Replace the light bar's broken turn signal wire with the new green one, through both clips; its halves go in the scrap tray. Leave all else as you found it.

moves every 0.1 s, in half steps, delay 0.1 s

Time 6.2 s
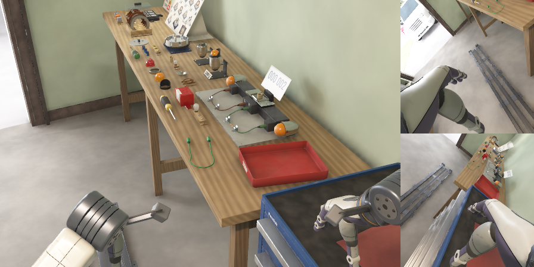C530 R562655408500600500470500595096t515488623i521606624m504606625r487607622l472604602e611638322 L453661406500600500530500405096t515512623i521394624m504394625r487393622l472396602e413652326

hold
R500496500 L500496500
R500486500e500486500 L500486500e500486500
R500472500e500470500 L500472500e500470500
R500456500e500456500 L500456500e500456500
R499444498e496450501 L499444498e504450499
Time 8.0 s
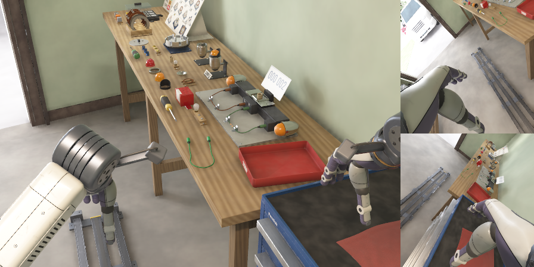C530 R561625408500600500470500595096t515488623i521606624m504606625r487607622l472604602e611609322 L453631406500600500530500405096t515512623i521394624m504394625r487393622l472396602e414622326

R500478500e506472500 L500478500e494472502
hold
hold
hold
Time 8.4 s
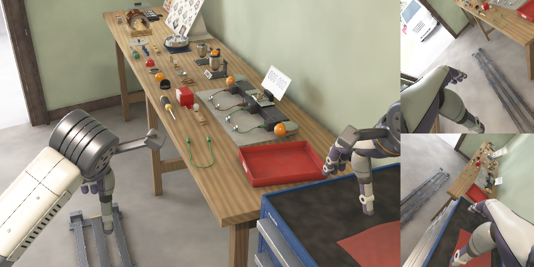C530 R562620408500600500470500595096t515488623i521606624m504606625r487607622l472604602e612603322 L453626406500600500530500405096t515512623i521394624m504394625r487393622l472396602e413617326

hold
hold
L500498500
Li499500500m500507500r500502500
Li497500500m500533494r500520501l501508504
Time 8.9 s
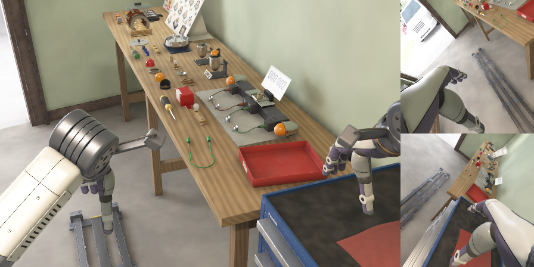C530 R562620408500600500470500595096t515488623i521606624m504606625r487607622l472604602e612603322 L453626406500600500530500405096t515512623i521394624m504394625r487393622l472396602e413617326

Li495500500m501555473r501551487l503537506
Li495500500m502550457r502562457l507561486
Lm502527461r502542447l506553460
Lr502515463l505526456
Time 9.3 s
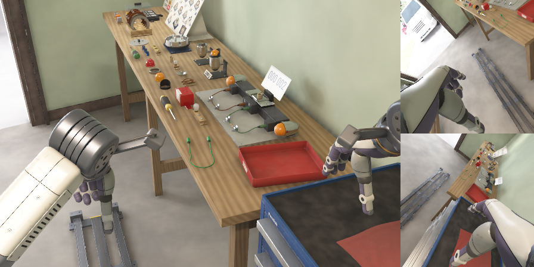C530 R561620408500600500470500595096t515488623i521606624m504606625r487607622l472604602e612603322 L453626406500600500530500405073t515512623i516395624m505453591r489455594l476449600e413617326

Lm500502493r501501487l501504474
Lm500501494r500500498l500500492
Lr500500498l500500498
Lm500500497l500500498 B507500500
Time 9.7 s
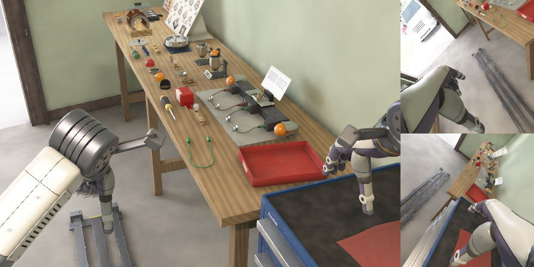C530 R561620408500600500470500595096t515488623i521606624m504606625r487607622l472604602e612603322 L453626406500600500530500405072t515512623i515395624m506456576r490460570l479461564e413617326

Lr500500498 B520500500
Lr500500498l500500498 B536501500
Ll500500498 B549501500
Lr500499499 B558501500
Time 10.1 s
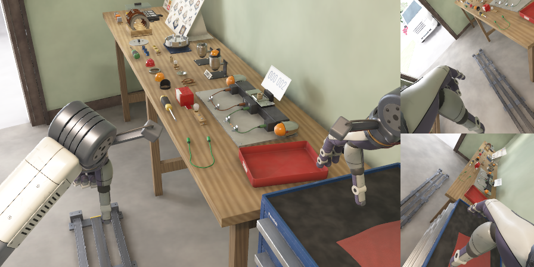C530 R559619416500600501470499595096t515488623i521606624m504606625r487607622l472604602e609603329 L450625414500600501530501405072t515512623i515395624m506456574r490461567l479461561e411617333

Ll500500499 B562501500
B562501500
B556501500
B546501500
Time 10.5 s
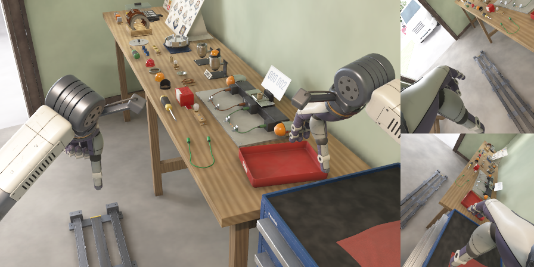C530 R550620442500600500470500595096t515488623i521606624m504606625r487607622l472604602e602603352 L442626439500600500530500405072t515512623i515395624m506456574r490460566l478461560e403617356

B533500499
B518500499
hold
B501500497
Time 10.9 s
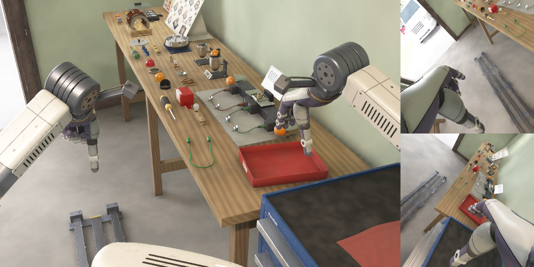C530 R547621454500600499470501595096t515488623i521606624m504606625r487607622l472604602e597603367 L438626452500600499530499405072t515512623i515395624m506456574r490460566l478461560e399617371

B504500494
B509500490
B512500487
B516501483
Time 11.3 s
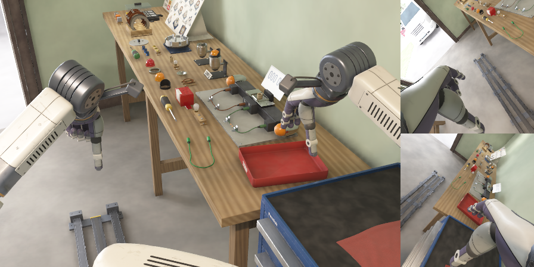C530 R549620453500600500472500596096t515488623i521606624m504606625r487607622l472604602e597603366 L441625453500600500528500404072t515512623i515395624m506456574r490460566l478461560e399617373

B519501479
B521501476
B524502473
B528503470
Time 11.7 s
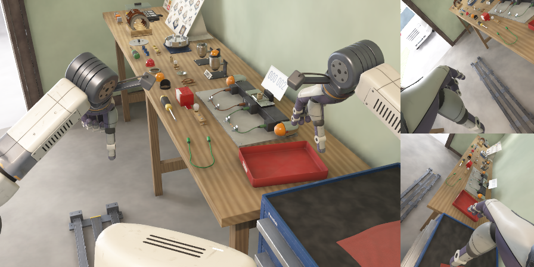C530 R556620457500600500478500598096t515488623i521606624m504606625r487607622l472604602e598603367 L447625463500600500522500402072t515512623i515395624m506456574r490460566l478461560e401617385

B531503467
B535504464
B538506462
B541508459
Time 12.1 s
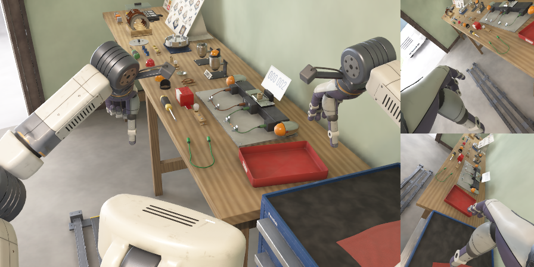C530 R565620462500600500488500599096t515488623i521606624m504606625r487607622l472604602e599603368 L458626479500600500512500401072t515512623i515395624m506456574r490460566l478461560e404617405

B544510456
B548512453
B550514451
B553517449
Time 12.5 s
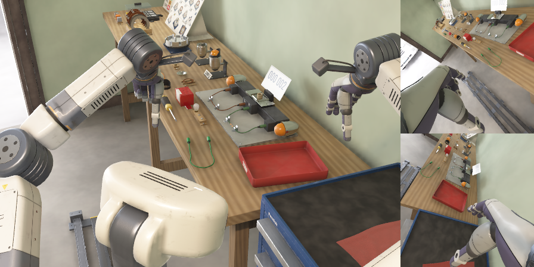C530 R576620468500600500500500600096t515488623i521606624m504606625r487607622l472604602e598604371 L472626499500600500500500400072t515512623i515395624m506456574r490460566l478461560e409617431

B556520447
B559523444
B561527442
B561530442
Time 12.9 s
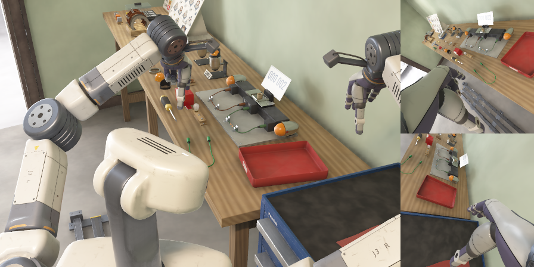C530 R586620475500600500516500599096t515488623i521606624m504606625r487607622l472604602e594604375 L488626521500600500484500401072t515512623i515395624m506456574r490460566l478461560e416617463

B563534440
B563538439
B563543438
B563546437
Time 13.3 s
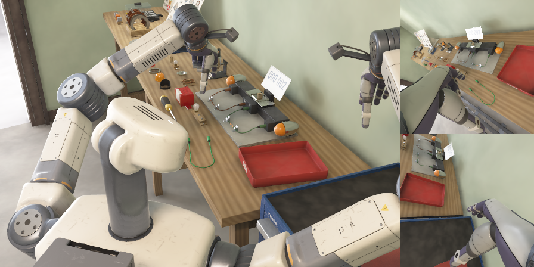C530 R594620481500600500533500595096t515488623i521606624m504606625r487607622l472604602e585604381 L505626544500600500468500405072t515512623i515395624m506456574r490460566l478461560e425617498

B562549437
B561553435
B558555436
B556558435
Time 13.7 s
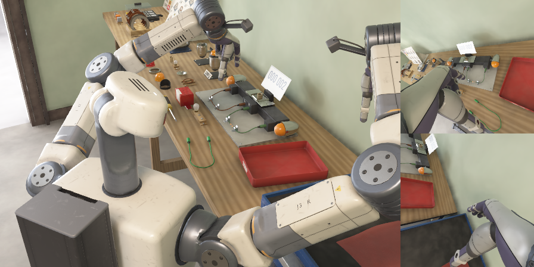C530 R597620486500600500549500587096t515488623i521606624m504606625r487607622l472604602e571604390 L521626564500600500451500413072t515512623i515395624m506456574r490460566l478461560e434617534

B551560436
B548562436
B546564436
B542565438
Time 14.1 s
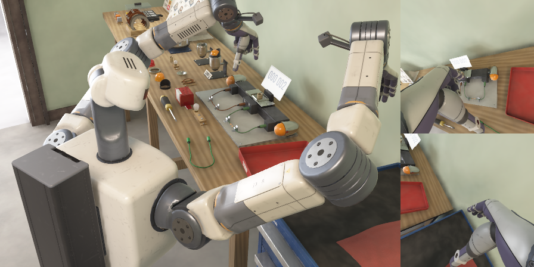C530 R595620489500600500564500577096t515488623i521606624m504606625r487607622l472604602e552604399 L535626580500600500436500423072t515512623i515395624m506456574r490460566l478461560e445617566

B538566438
B534564439
B531564439
B526563441
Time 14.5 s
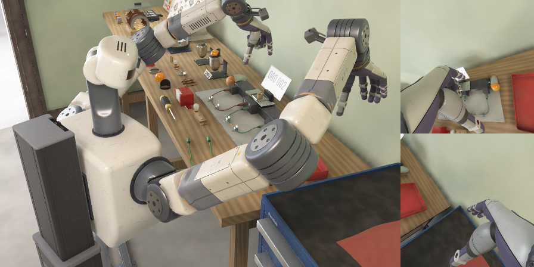C530 R589620490500600500577500564096t515488623i521606624m504606625r487607622l472604602e531604410 L546626590500600500423500436072t515512623i515395624m506456574r490460566l478461560e455617593

B522561443
B519559445
B516557446
B512554449
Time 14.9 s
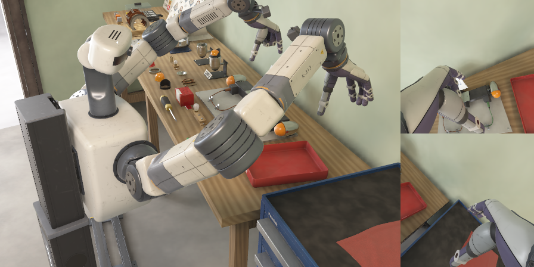C530 R579620490500600500586500551096t515488623i521606624m504606625r487607622l472604602e509604420 L553626595500600500414500449072t515512623i515395624m506456574r490460566l478461560e465617613

B510551450
B508548452
B505544455
B503541459
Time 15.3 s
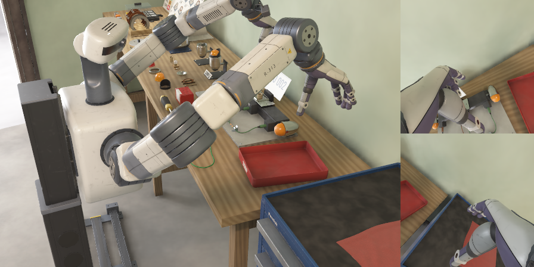C530 R568620487500600500593500538096t515488623i521606624m504606625r487607622l472604602e489604429 L557626595500600500407500462072t515512623i515395624m506456574r490460566l478461560e473617627

B502537461
B501534463
B500531466
B499528469
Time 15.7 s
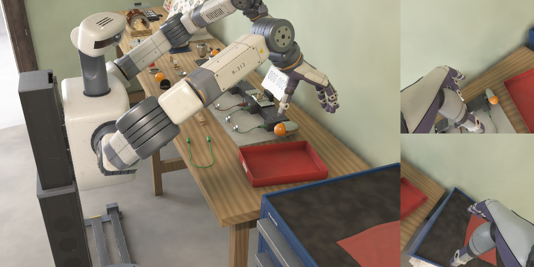C530 R557620485500600500596500528096t515488623i521606624m504606625r487607622l472604602e472604436 L558626594500600500404500472072t515512623i515395624m506456574r490460566l478461560e478617634

B499524473
B499520476
B498518479
B498515482
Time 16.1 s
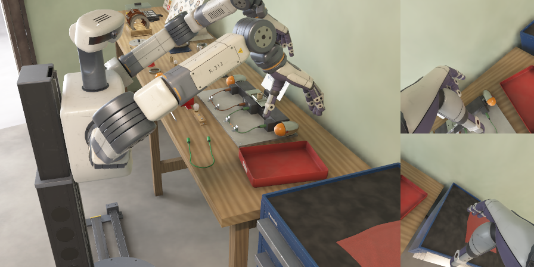C530 R549620483500600500598500520096t515488623i521606624m504606625r487607622l472604602e460603441 L558626591500600500402500480072t515512623i515395624m506456574r490460566l478461560e482617638

B498512485
B499509489
B499506492
hold
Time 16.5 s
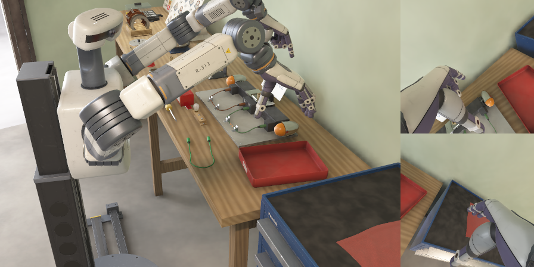C530 R545620482500600500599500516096t515488623i521606624m504606625r487607622l472604602e453603444 L558626590500600500401500484072t515512623i515395624m506456574r490460566l478461560e484617640

hold
hold
hold
hold
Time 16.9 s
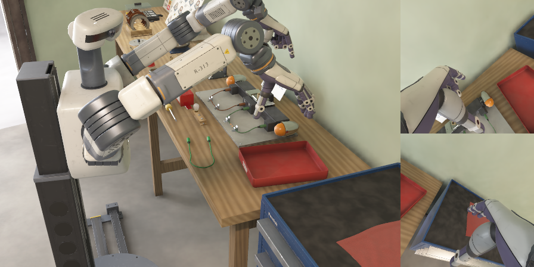C530 R544620481500600500599500516096t515488623i521606624m504606625r487607622l472604602e452603444 L558626589500600500401500484072t515512623i515395624m506456574r490460566l478461560e484617640

hold
hold
hold
E505503
E524513
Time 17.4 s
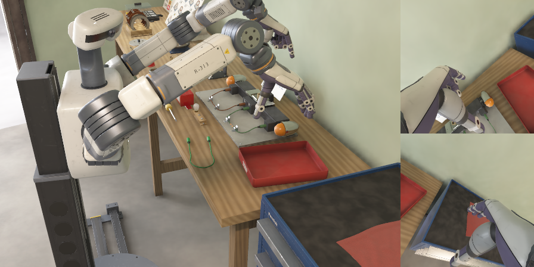C530 R544620481500600500599500516096t515488623i521606624m504606625r487607622l472604602e452603444 L558626589500600500401500484072t515512623i515395624m506456574r490460566l478461560e484617640

E555529
E590547
E620563
E639573
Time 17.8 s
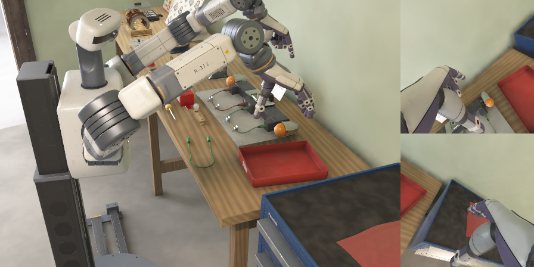C530 R544620481500600500599500516096t515488623i521606624m504606625r487607622l472604602e452603444 L558626589500600500401500484072t515512623i515395624m506456574r490460566l478461560e484617640

E641574
E630568
E604555
E568536
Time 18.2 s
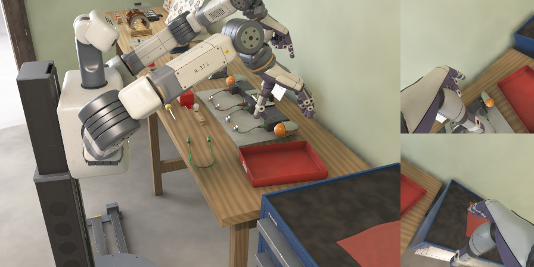C530 R544620481500600500599500516096t515488623i521606624m504606625r487607622l472604602e452603444 L558626589500600500401500484072t515512623i515395624m506456574r490460566l478461560e484617640

hold
hold
hold
hold
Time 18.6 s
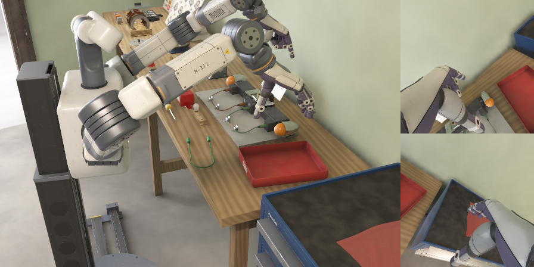C530 R544620481500600500599500516096t515488623i521606624m504606625r487607622l472604602e452603444 L558626589500600500401500484072t515512623i515395624m506456574r490460566l478461560e484617640

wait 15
L498508503503506499500t500495502i500510502
L493520508505512499500t500488501i500517498
L490536513509520496500i500516497
L487546518511528493500t500489499i500513488
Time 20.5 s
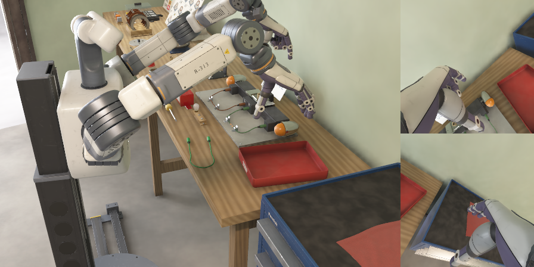C530 R544620481500600500599500516096t515488623i521606624m504606625r487607622l472604602e452603444 L557627590501600502401501487061t515507624i515405625m506456574r490460566l478461560e484618642

L487552522514534492500t500490494i501512485
L486558524516536493500t500488487i501510488
L484560523516536493500t500489484i501510494
L482560522516538493500t501489488i501509499
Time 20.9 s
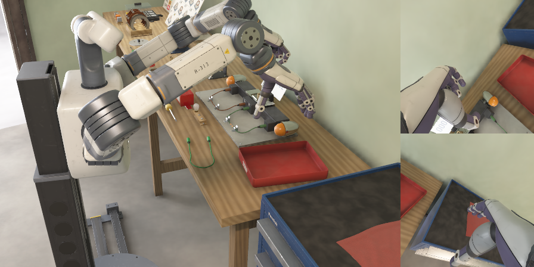C530 R544620481500600500599500516096t515488623i521606624m504606625r487607622l472604602e452603444 L555636594506599510400506508037t516491619i516423609m506456574r490460566l478461560e483625652

L484560523516538493500t501488494i501506500e480536558
L484560523516538493500t501490498i501505500
L484560523516536493500i500501499
L483560525516536493500t500497498i501508497m500500499r500500498l501499498
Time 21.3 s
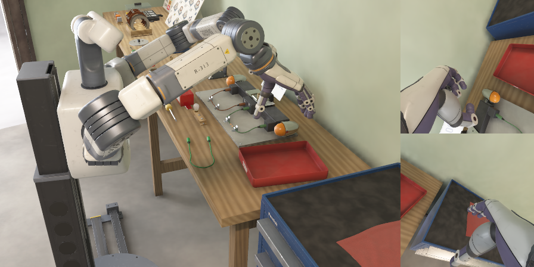C530 R544620481500600500599500516096t515488623i521606624m504606625r487607622l472604602e452603444 L552648598515597518406508533018t517477607i517432608m506456574r490460566l478461560e480632663

L483560525516538493500t500502500i500502500m501500500r500500499l500500499
L483560525514538492500t500499500
L483562525514538492500t501497501m500500501r500500501l500500501
L483562525516536493500t500496500i500502500
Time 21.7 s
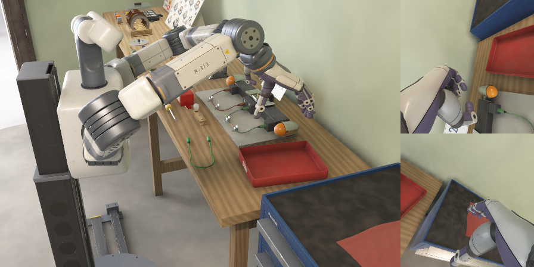C530 R544620481500600500599500516096t515488623i521606624m504606625r487607622l472604602e452603444 L550659603525594523417508555015t517475606i518435608m507456574r490460565l478461559e476640672

L483562525516536493500t501489496i502511495m500500498r500500499l501500499
L484560523517536491500t500499500i500499500m499500500r499500500l501500500
L487562522517538491500i499497501m500500501r500500501e464532537
L490566522516538493500m500500501r500500501l500500501e468530530
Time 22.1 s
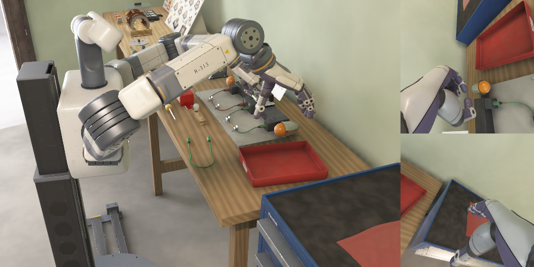C530 R544620481500600500599500516096t515488623i521606624m504606625r487607622l472604602e452603444 L547671608536590525433506574003t517467605i519441605m506457573r490460565l479461559e470648680

L498572520516536493500e474534524
L505578515516536493500e480536518
L518580508514534492500
L526576503512530495500
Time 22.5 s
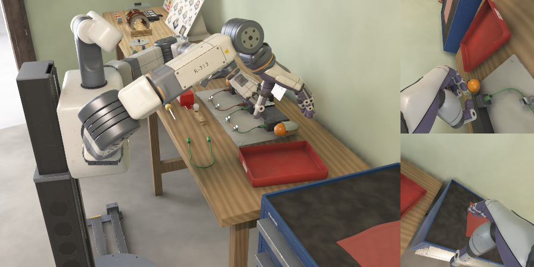C530 R544620481500600500599500516096t515488623i521606624m504606625r487607622l472604602e452603444 L546684611546585525454500589010t517471607i518435608m506457574r490460566l479461560e465654685

L529564498509522496500
L524544495506514497500
L514522496
hold
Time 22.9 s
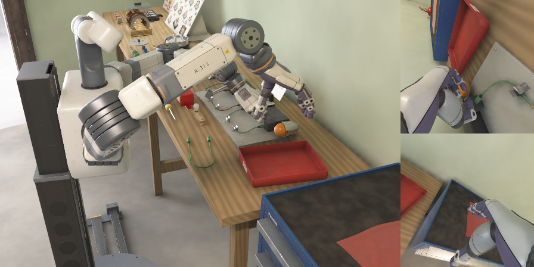C530 R545620481500600500599500516096t515488623i521606624m504606625r487607622l472604602e452603444 L552696612553582522468495595010t517471607i518435608m506457574r490460566l479461560e466660684

L500500500
hold
hold
L502502501497500505500
L503506502496500511500
